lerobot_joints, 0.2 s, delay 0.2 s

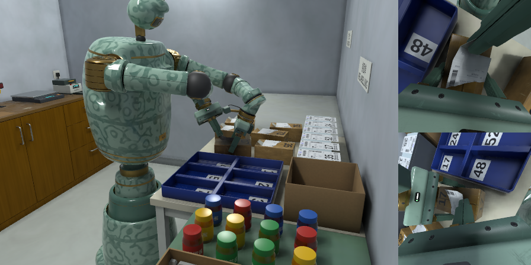R joints 93 -14 -106 103 114 -144 54, 382 62 99, 58 -29 -76, -75 -56 -36, 0. L joints 78 23 -83 87 131 -113 -64, 431 71 51, -39 -10 -92, -26 97 0, 82. Torso joints 289. Base. Camera 745 -1069 475, -35 89 -30, 93 36 -2
{"right_j1.pos": 92.5, "right_j2.pos": -14.2, "right_j3.pos": -106.1, "right_j4.pos": 102.6, "right_j5.pos": 113.7, "right_j6.pos": -143.9, "right_j7.pos": 53.7, "right_grip.pos": 0, "left_j1.pos": 78.2, "left_j2.pos": 22.9, "left_j3.pos": -83.0, "left_j4.pos": 86.9, "left_j5.pos": 131.0, "left_j6.pos": -113.1, "left_j7.pos": -64.4, "left_grip.pos": 74, "t1.pos": 289.3, "forward.pos": 0.0, "left.pos": 0.0, "turn_left.pos": 0.0}

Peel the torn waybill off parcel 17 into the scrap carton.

{"right_j1.pos": 96.3, "right_j2.pos": -15.9, "right_j3.pos": -104.9, "right_j4.pos": 102.5, "right_j5.pos": 117.4, "right_j6.pos": -143.5, "right_j7.pos": 53.6, "right_grip.pos": 0, "left_j1.pos": 78.0, "left_j2.pos": 22.7, "left_j3.pos": -82.9, "left_j4.pos": 86.6, "left_j5.pos": 130.7, "left_j6.pos": -112.8, "left_j7.pos": -64.3, "left_grip.pos": 69, "t1.pos": 290.0, "forward.pos": 0.0, "left.pos": 0.0, "turn_left.pos": 0.0}
